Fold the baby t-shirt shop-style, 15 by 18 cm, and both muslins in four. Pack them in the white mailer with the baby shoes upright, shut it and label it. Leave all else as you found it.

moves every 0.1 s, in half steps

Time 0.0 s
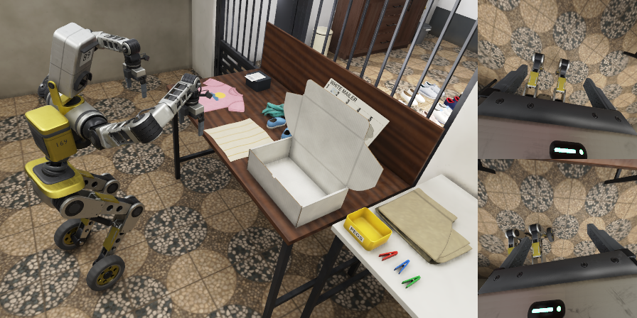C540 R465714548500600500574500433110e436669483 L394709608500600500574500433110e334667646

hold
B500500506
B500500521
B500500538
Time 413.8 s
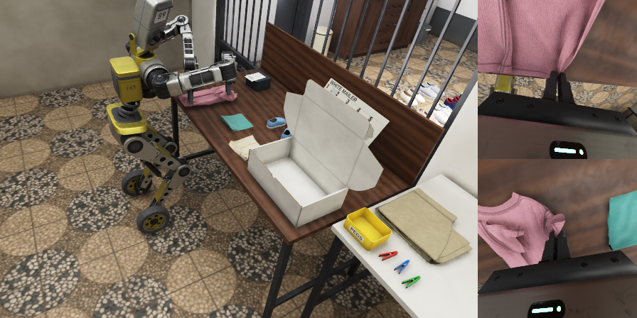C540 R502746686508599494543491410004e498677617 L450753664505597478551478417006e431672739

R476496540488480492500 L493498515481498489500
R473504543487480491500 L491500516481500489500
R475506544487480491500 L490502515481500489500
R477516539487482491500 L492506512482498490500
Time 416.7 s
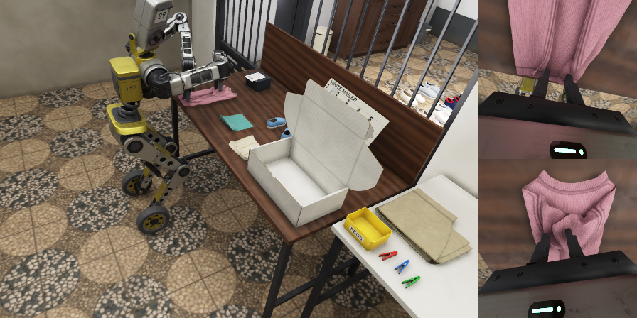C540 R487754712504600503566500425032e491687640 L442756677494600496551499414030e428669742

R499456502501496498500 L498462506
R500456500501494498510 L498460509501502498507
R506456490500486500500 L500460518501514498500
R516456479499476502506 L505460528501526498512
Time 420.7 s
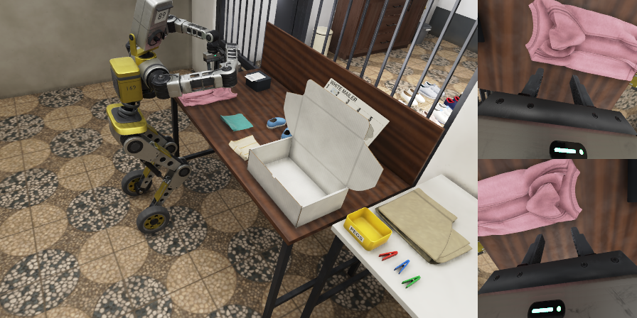C540 R502736695498599514586494551053e500683614 L481736723511599492414506450053e411679761

R521566537503500500491 L556564514500500497491
R521566537e495528533 L555564513498500496500
R521564534503500500500 L552564510
R513554522 L533554508
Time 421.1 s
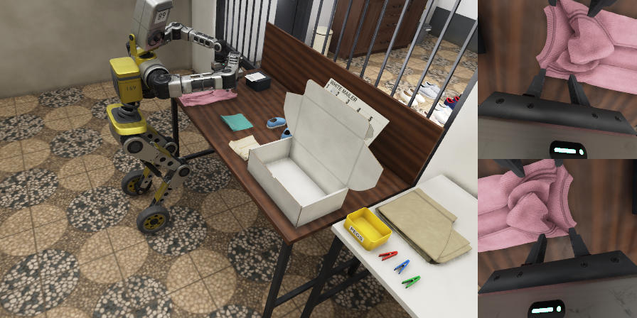C540 R506748702498599515586494551044e499690622 L492748725512599491414506450044e419688757

R505544507 L511544502
R500538500 L500540500
R498538499 L498538499e504510498
R500528500 L500526500e500506500
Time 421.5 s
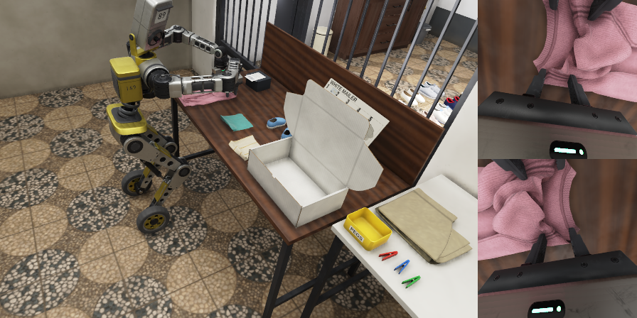C540 R507758703498599515586494551044e499695623 L493758726512599491414506450044e420692756

R500514500 L500514500e500504500
R500510500 L500510500
R500512500 L500510500
hold
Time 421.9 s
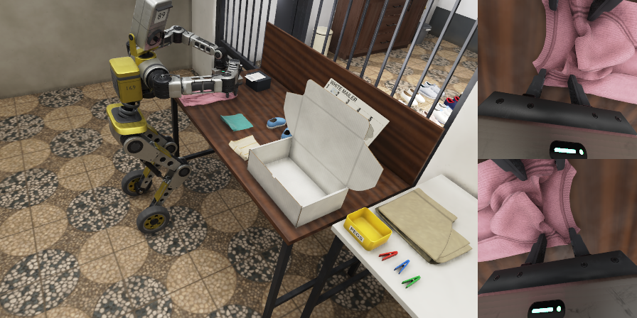C540 R507759703498599516586493551044e499696623 L493759725513599491414507450044e420692756

R500510500500500500494 L502512501500500500494
hold
L500510503
hold
R503510500498500499494 L502510501501500498495
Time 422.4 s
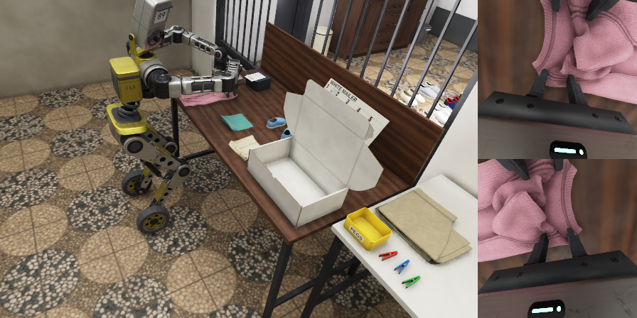C540 R507759703498599516586494551038e499696623 L493759725513599491414506450038e420693756

hold
R503510500501500498495 L500510503500500500494
hold
R503510500500500500494 L500510503501498498494
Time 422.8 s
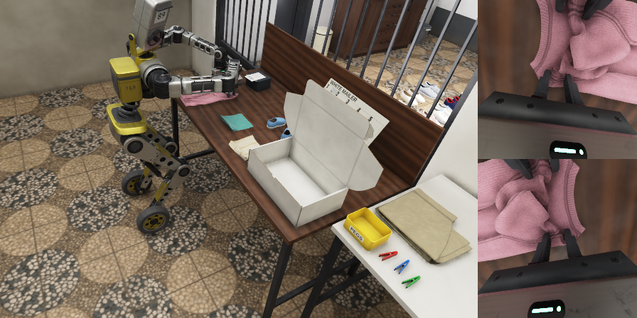C540 R507759703498599516586493551027e499696623 L493759725513599491414506450028e420693756

hold
R503510500500500500494 L502510501500500500494
hold
R503510500500500497494 L500510503502500501494
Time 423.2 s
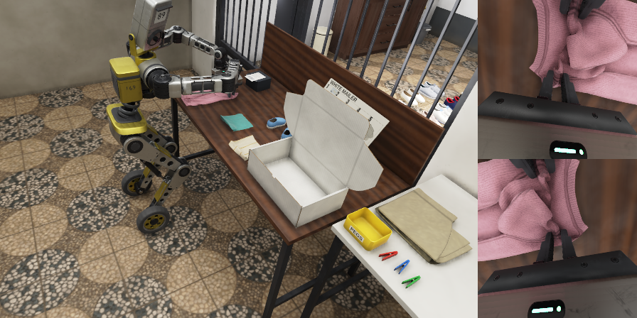C540 R507759703498599516586494551016e499696623 L493759725513599491414507449017e420693756

hold
R503508500500500500497 L500510503500500500496
hold
R503508500500502500495
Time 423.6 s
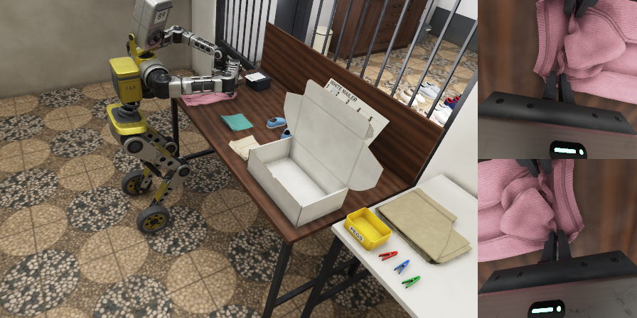C540 R507759703498599516585493552006e499696623 L493759725513599491414507450007e420693756

hold
hold
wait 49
L503508503
R510504504 L509506508503500500500
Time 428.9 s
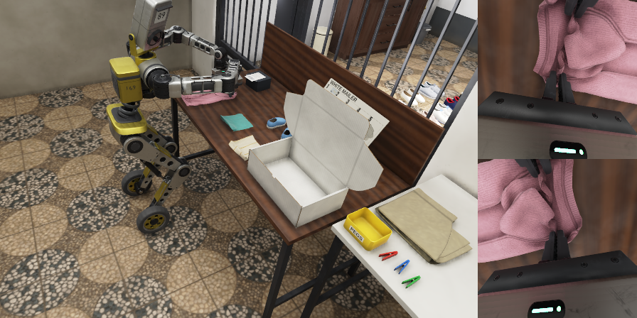C540 R507759703499599516586493551003e499696623 L494759726513599491414507450007e420693756

R521500510500500497500 L518502513
R524496512501500496500 L522496514503500497500
R524492512 L522494514
R524490512503500497500 L522492514501500496500
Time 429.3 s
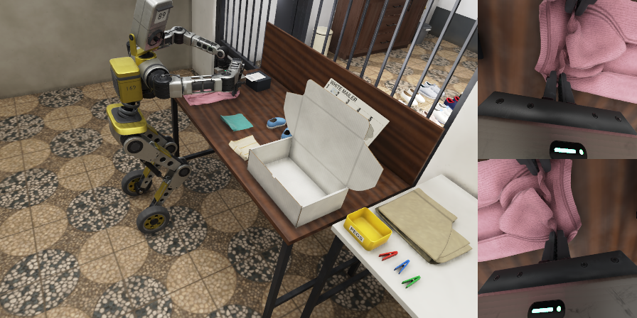C540 R512758705501599516586491551003e498696626 L498758729515599492414509450006e422693755

R521492513 L521492513
R512494508501500498500 L512494508501500498500
L503498503
hold
hold
